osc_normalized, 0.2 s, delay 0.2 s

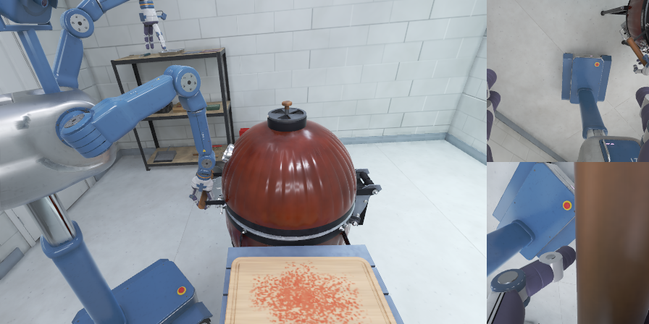R 395 -179 831, -23 19 -95, 68 -67 -30, 16, tips 0 -1 144, 12 33 146, -12 32 147. L 550 225 1460, 0 0 -100, 0 -100 0, 126, tips 0 75 145, 12 -74 147, -12 -74 147. Camera 8 -977 1522, 56 66 -50, 73 -67 -8

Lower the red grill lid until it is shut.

[0.000, 0.000, -0.007, 0.003, 0.006, 0.000, 0.77, 0.000, 0.000, 0.000, 0.000, 0.000, 0.000, 0.000, 0.000, 0.000, 0.000, 0.000, 0.000, 0.000, 0.000, 0.000, -1.00, 0.000, 0.000, 0.000, 0.000, 0.000, 0.000, 0.000, 0.000, 0.000]
